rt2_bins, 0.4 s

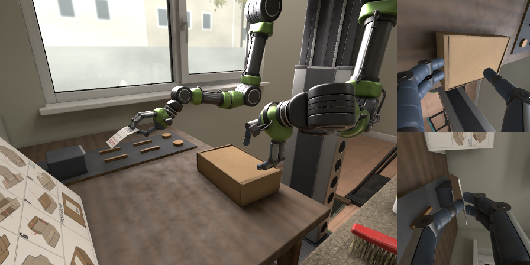R 688 -285 159, 99 0 -13, 13 0 99, 0, tips 0 -7 144, 12 6 146, -12 7 146. L 500 140 161, -5 -50 -86, -8 -86 50, 63, tips 0 41 145, 12 -39 147, -12 -39 146. Base. Camera 926 487 410, -54 -77 -34, -82 57 -2

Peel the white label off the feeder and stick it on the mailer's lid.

0 70 179 131 128 126 123 254 128 128 128 128 128 128 128 128 128 128 128 128 128 128 128 128 128 128 128 128 128 128 128 128 128 128 128 128
